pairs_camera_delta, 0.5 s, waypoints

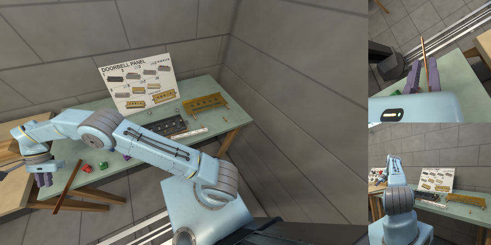R -539 232 467, 2 99 13, -100 2 -3, 18. Base. Camera 613, 0 -61 -79

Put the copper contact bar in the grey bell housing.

position x=+22 y=+28 z=+71 rotation rx=-0.5 ry=+0.5 rz=+0.6 | base forward=+0 left=+0 turn_left=+0.0
